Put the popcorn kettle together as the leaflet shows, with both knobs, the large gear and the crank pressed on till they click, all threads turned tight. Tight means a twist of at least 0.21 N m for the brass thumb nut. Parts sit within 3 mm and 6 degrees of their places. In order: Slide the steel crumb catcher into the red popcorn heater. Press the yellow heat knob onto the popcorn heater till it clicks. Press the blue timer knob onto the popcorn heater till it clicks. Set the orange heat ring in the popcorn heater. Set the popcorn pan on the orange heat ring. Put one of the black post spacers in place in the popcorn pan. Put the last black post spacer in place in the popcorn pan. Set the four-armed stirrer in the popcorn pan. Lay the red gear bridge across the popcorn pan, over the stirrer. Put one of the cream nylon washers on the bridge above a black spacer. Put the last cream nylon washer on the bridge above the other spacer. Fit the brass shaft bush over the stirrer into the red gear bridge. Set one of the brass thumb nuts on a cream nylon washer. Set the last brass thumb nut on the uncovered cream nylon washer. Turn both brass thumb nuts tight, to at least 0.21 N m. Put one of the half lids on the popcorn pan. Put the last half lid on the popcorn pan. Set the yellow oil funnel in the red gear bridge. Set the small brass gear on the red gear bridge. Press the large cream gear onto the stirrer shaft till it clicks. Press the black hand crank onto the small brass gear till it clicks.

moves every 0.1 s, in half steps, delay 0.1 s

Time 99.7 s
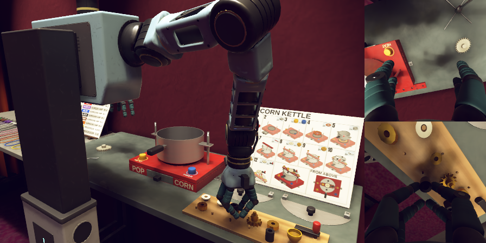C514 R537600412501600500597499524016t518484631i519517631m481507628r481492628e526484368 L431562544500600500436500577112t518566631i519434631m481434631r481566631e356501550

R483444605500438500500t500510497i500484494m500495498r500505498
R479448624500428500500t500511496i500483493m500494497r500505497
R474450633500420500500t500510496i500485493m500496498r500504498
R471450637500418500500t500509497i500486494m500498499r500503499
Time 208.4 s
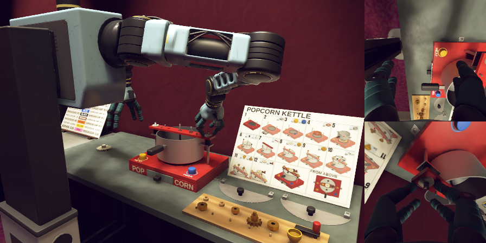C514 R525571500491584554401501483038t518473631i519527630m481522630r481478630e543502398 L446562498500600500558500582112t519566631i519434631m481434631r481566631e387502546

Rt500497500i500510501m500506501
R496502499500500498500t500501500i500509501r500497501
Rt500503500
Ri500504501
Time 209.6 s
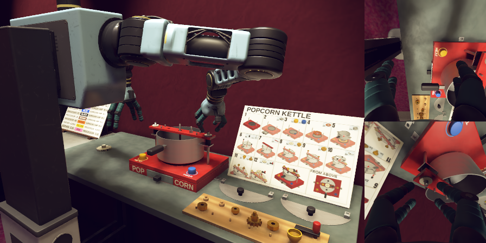C514 R527567493492586550401497489037t519474631i519527631m481525630r481475630e542500393 L446562498500600500558500582112t519566631i519434631m481434631r481566631e387502546

R525550387469532513500
R527560375467538513500t500499500
R528566369465540512500
R528568367464540510500
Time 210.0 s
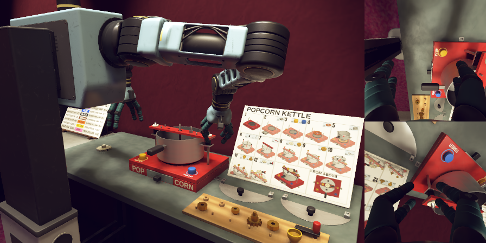C514 R532577473495594535401490512040t519472631i519528631m481528631r481473631e539498383 L446562498500600500558500582112t519566631i519434631m481434631r481566631e387502546

R530570367464542508500
R530570367464542506500
R530570367465542504500
R528570369465542502500
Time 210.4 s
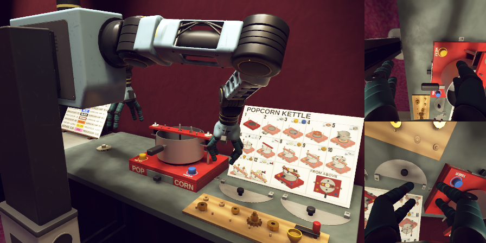C514 R537586455497598520406490532040t519472631i519528631m481528631r481472631e536497376 L446562498500600500558500582112t519566631i519434631m481434631r481566631e387502546

R527568373467542501500
R525562385470538497500
R520550404476532498500
R514536427480524497500
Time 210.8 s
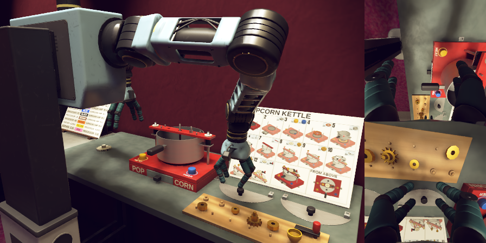C514 R542597435499600504416497553040t519472631i519528631m481528631r481472631e534496373 L446562498500600500558500582112t519566631i519434631m481434631r481566631e387502546

R507520457
hold
R499502492
hold
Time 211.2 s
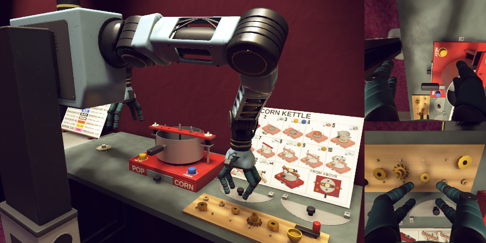C514 R543599431500600500418500557040t519472631i519528631m481528631r481472631e534495372 L446562498500600500558500582112t519566631i519434631m481434631r481566631e386502546

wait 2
R498516502t500502500i500497500m500497500r500502500
R498534502t500509498i500487497m500487497r500513497
R498554502500502500500t500504499i500494499m500494499r500506499
R498562500t500511497i500484495m500484495r500516495
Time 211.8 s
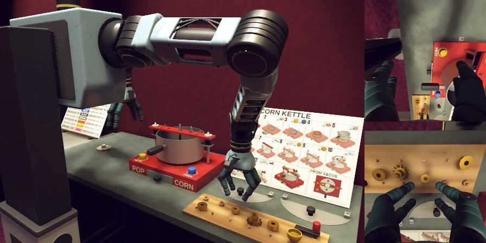C514 R543602431500600500418500557029t519477630i519522630m481522630r481478630e535497374 L446562498500600500558500582112t519566631i519434631m481434631r481566631e387502546

R496558499t500497501i500505501m500505501r500495501
R496546499i500507502r500493502
R496528499
Rm500505502
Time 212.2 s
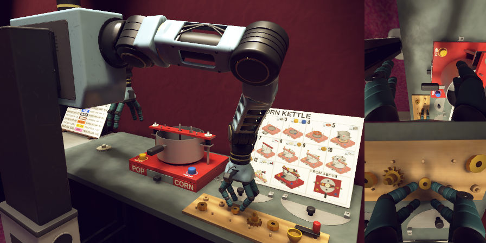C514 R543611431500600500419500558030t519476631i519522630m481522630r481478630e537501378 L446562498500600500558500582112t519566631i519434631m481434631r481566631e387502546

R498504500m500502501
hold
hold
hold
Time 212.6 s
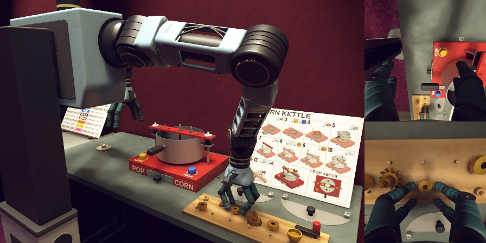C514 R542612431500600500418500558034t519475631i519525631m481526631r481475631e537501379 L446562498500600500558500582112t519566631i519434631m481434631r481566631e387502546

Rt500510500i500495500m500490500r500510500
hold
Rt500505500i500495500m500495500r500505500
Rt500503500i500495500m500496500r500504500
Ri500495500
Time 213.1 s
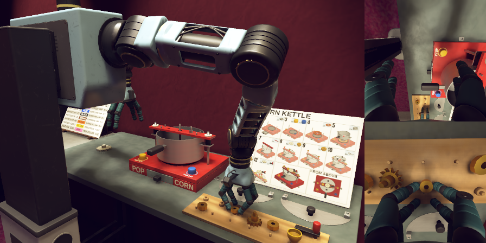C514 R542612431500600500418500558022t519483631i519520631m481518631r481482631e537501379 L446562498500600500558500582112t519566631i519434631m481434631r481566631e387502546

Rt500501500i500499500r500501500
Rt500504498i500493497m500493497r500507497
Rt500508496i500487495m500488495r500512495
Rt500510496i500485494m500487494r500513494
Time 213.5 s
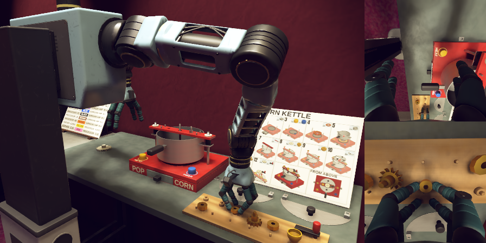C514 R543612431500600500418500558018t519484630i519518631m481509628r481491628e537501379 L446562498500600500558500582112t519566631i519434631m481434631r481566631e387502546

R498496500m500490496r500510496
R496478501t500510497i500484495r500506498
R495456503i500484494
R492434511
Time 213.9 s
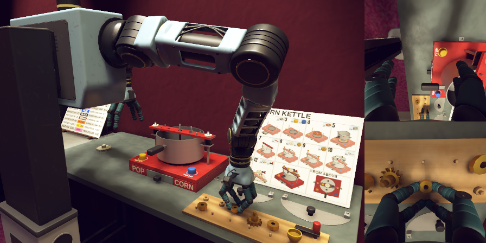C514 R543610431500600500419500558017t519485630i519518631m481506627r481494627e536500378 L446562498500600500558500582112t519566631i519434631m481434631r481566631e387502546

R486420522
R476420545t500508497i500487495m500497499r500503499
R464424567t500507498i500488496m500498500r500502500
R455428590t500506498i500489496m500499500r500501500
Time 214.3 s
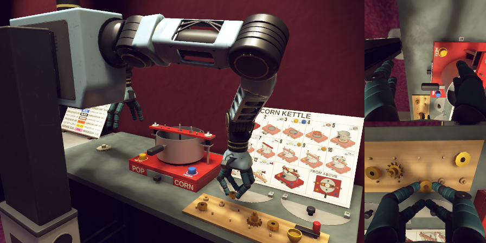C514 R540598436500600500419500558017t519485630i519518631m481507628r481493628e535497375 L446562498500600500558500582112t519566631i519434631m481434631r481566631e387502546

R448430605
R445432612t500505498i500491497m500500499r500499500
R442432614i500492497m500501500
R442432616t500504499i500493498r500498501
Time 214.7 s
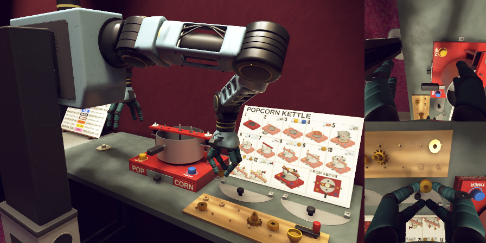C514 R532588453500600500419501558018t519484630i519518631m481508628r481492628e539501384 L446562498500600500558500582112t519566631i519434631m481434631r481566631e387502546

R442432616t500505498i500491497r500500499e529522596
R442432616t500507498i500489496m500497499r500502499e525518606
R442432616e521508615
R442432616t500508498i500487496m500496499r500504499e515506618
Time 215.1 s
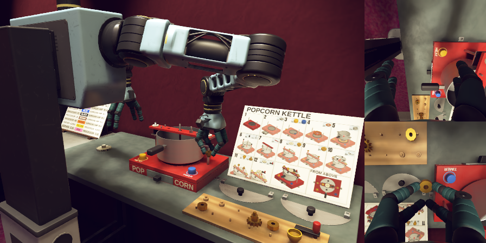C514 R523577473500600500419500558018t519485631i519518631m481507628r481493628e543504399 L446562498500600500558500582112t519566631i519434631m481434631r481566631e387502546

R442432616i500488496m500497499r500503499
R442432618
R442436618t500506498i500491497m500501500r500500501
R440442620t500504499i500493498m500502501r500498501
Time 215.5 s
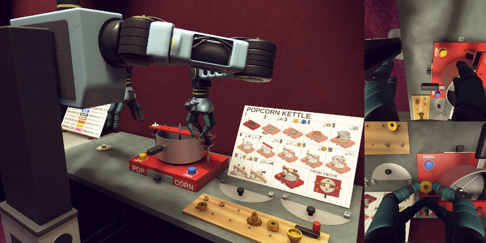C514 R514567491500600499419500558018t519485631i519519631m481507628r481493628e544504418 L446562498500600500558500582112t519566631i519434631m481434631r481566631e387502546

R439450622t500503499i500495498m500504501r500496501
R439460622t500502499i500496499m500504502r500496501
R442468618m500504501r500496501
R448484603r500498501
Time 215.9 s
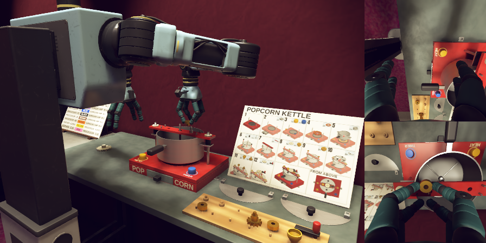C514 R506561507500600499419501558019t519484631i519519631m481511629r481489629e538504438 L446562498500600500558500582112t519566631i519434631m481434631r481566631e387502546

R456498584t500505498i500492497m500498499r500502499e456496580
R468516558t500507498i500488497m500494498r500506498
R480528537t500508498i500486496m500492497r500508497
R491526519t500508497i500486495m500493497r500507497
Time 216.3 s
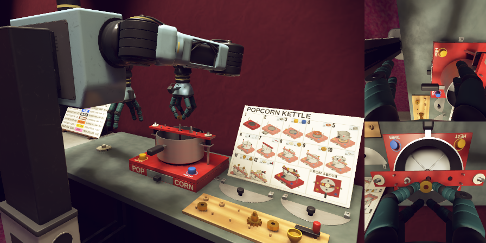C514 R500563519500600499419500558017t519485631i519518631m481507628r481493628e532504449 L445562498500600500558500582112t519566631i519434631m481434631r481566631e387502546

Ri500488496m500497499r500503499
Rt500506498i500491497m500501500r500499500
Rt500504499i500493498m500503501r500497501
Rt500503499i500494498m500503501r500497501
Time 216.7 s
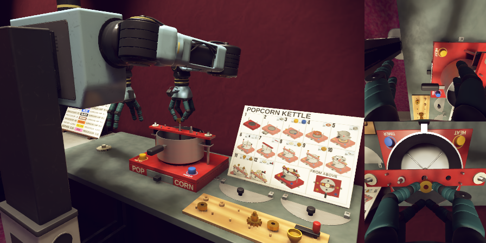C514 R500564520500600500419500558018t519485631i519519631m481508628r481492628e531505450 L446562498500600500558500582112t519566631i519434631m481434631r481566631e387502546

Rm500503501r500497501
Ri500495498
Rt500504499i500494498m500501500r500499500
Rt500505498i500492497m500498499r500502499
R501498496t500506498i500489497m500496499r500504499
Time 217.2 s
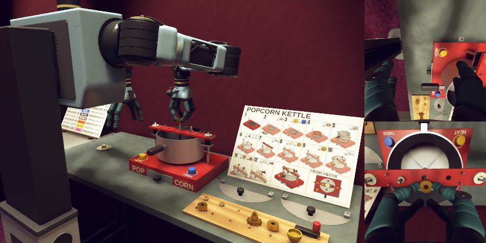C514 R500564520500600500419500558018t519484631i519519631m481509628r481490629e531505450 L446562498500600500558500582112t519566631i519434631m481434631r481566631e387502546

Rt500507498m500495499r500505499
Ri500488496m500496499r500504499
Ri500489496m500498499r500502499
Rt500505498i500492497m500501500r500499500
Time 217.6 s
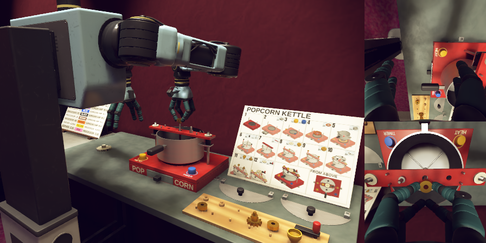C514 R500564520500600500419500558018t519485631i519518631m481507628r481493628e531505450 L446562498500600500558500582112t519566631i519434631m481434631r481566631e387502546

Rt500504499i500494498m500503501r500497501
Rt500503499i500495498m500504501r500496501
Rt500502500i500496499m500504502r500496502
Rm500503501r500497501
R500500498t500504499i500493498m500500501r500500501
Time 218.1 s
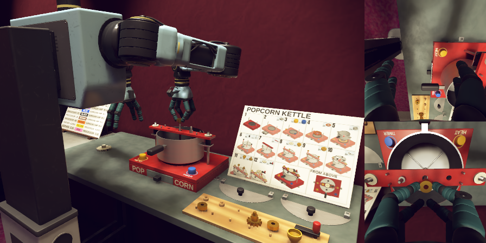C514 R500564520500600500419500558019t519484631i519519631m481511630r481489630e531505450 L446562498500600500558500582112t519566631i519434631m481434631r481566631e387502546

R500504498i500494499
R500508498t500503499i500495499m500501500r500499500
R498512498t500502499i500496499r500498500
R498512498i500497499m500503500r500497500
